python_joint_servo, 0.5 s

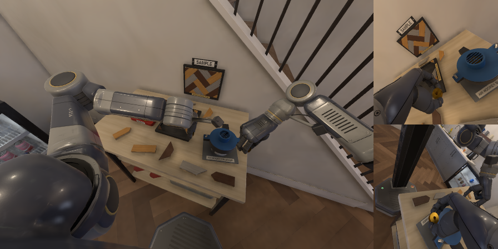R joints 35 87 -80 78 122 -96 -83, 435 -104 139, 0 0 -100, -66 75 0, 21, tips 15 28 124, 24 63 126, 7 65 125, -10 41 57, -21 40 52. L joints 42 99 -86 123 63 -88 91, 429 126 143, 0 -1 -100, -99 -15 0, 21, tips 16 -28 124, 24 -63 125, 7 -65 125, -10 -40 58, -21 -40 53. Torso joints 494. Base. Head 20 47. Camera 108 28 555, 64 23 -73, 34 -94 0
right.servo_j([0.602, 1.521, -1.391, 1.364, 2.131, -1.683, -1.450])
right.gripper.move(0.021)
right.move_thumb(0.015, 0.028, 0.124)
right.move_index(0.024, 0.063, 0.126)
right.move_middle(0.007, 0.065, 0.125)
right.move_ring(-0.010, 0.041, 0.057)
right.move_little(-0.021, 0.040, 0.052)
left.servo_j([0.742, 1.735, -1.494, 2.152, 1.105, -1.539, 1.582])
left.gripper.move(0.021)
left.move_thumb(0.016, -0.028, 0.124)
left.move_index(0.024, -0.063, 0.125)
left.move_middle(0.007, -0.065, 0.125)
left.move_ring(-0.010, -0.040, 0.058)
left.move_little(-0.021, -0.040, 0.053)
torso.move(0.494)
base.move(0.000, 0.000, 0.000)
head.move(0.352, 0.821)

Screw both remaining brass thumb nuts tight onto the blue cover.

right.servo_j([0.269, 1.565, -1.414, 0.871, 2.060, -1.965, -1.935])
right.gripper.move(0.006)
right.move_thumb(0.017, 0.043, 0.120)
right.move_index(0.023, 0.056, 0.123)
right.move_middle(0.006, 0.059, 0.123)
right.move_ring(-0.010, 0.043, 0.056)
right.move_little(-0.022, 0.041, 0.051)
left.servo_j([0.401, 1.728, -1.563, 1.880, 1.102, -1.687, 1.797])
left.gripper.move(0.006)
left.move_thumb(0.016, -0.041, 0.120)
left.move_index(0.023, -0.056, 0.123)
left.move_middle(0.006, -0.058, 0.123)
left.move_ring(-0.010, -0.041, 0.057)
left.move_little(-0.021, -0.041, 0.051)
torso.move(0.496)
head.move(0.350, 0.821)
